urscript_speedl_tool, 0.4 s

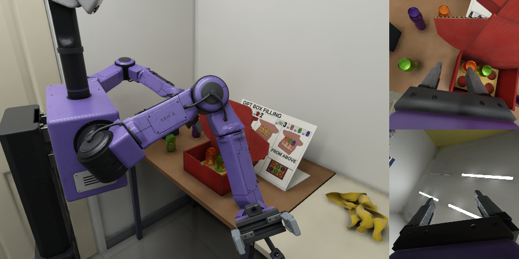R 136 386 354, -10 -56 -82, 94 -33 11, 94. L 5 519 1102, 37 84 40, 73 0 -69, 58. Base. Camera 1565, 0 43 90, 100 -1 0

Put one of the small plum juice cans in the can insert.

speedl(in_tool([-0.013, 0.042, -0.349, -0.35, 1.30, -0.80]), a=5) # right
rq_move(0) # right
speedl(in_tool([0.000, 0.000, 0.000, 0.00, 0.00, 0.00]), a=5) # left
rq_move(97) # left
set_base([0.000, 0.000, 0.000])
